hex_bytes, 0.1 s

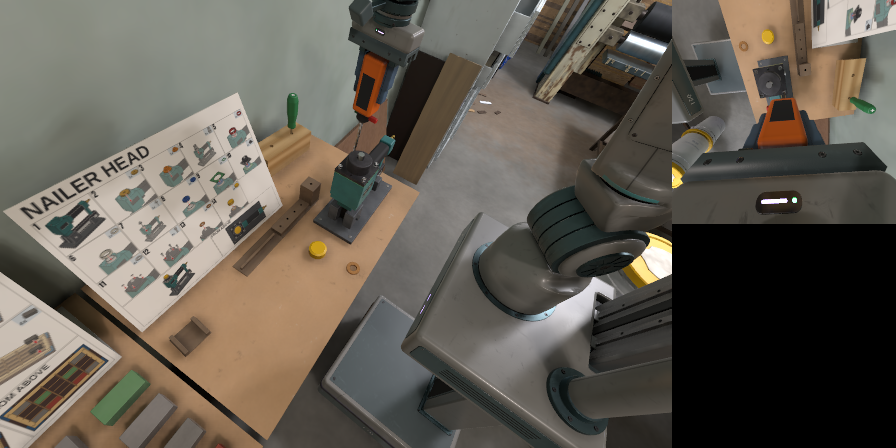R 114 296 544, -1 100 0, -81 -1 58, 42. Base. Camera 650, 13 79 59, 99 -16 0

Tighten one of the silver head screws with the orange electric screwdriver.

800800800800800800B5D800800800
